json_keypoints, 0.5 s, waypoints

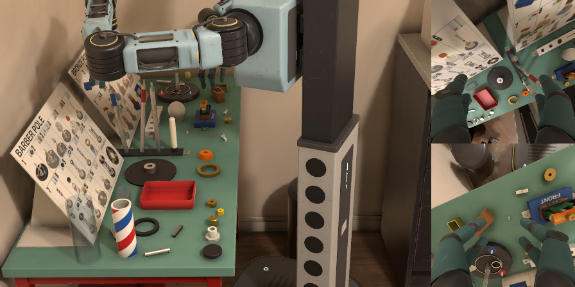R 405 -297 94, 0 1 -100, -5 100 1, 54, tips 19 -35 131, 19 35 131, -19 35 131, -19 -35 131. L 472 161 282, 0 0 -100, -10 -100 0, 112, tips 19 66 131, 19 -66 131, -19 -66 131, -19 66 131. Base. Camera -556 1457 906, 43 -77 -47, -89 -46 -5
{"right": {"points": [405.3, -298.4, 213.6, 406.8, -334.4, 93.3, 403.2, -260.6, 93.8], "thumb": [18.6, -34.9, 131.0], "index": [18.6, 35.2, 131.1], "middle": [-18.6, 35.0, 131.2], "ring": [-18.6, -35.3, 131.2]}, "left": {"points": [472.1, 160.9, 401.8, 465.6, 95.4, 281.8, 478.4, 226.4, 281.8], "thumb": [18.6, 66.1, 131.0], "index": [18.6, -66.1, 131.0], "middle": [-18.6, -66.1, 131.0], "ring": [-18.6, 65.9, 130.9]}, "base": [0.0, 0.0, 0.000]}

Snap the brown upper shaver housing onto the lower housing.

{"right": {"points": [418.9, -354.8, 184.3, 393.7, -382.2, 64.2, 443.8, -325.8, 64.5], "thumb": [18.6, -35.8, 131.1], "index": [18.6, 35.6, 130.9], "middle": [-18.6, 36.3, 131.3], "ring": [-18.6, -36.6, 131.3]}, "left": {"points": [472.5, 160.9, 401.9, 465.9, 95.3, 282.0, 478.8, 226.4, 281.8], "index": [18.6, -66.2, 131.0], "ring": [-18.6, 65.8, 130.6]}}
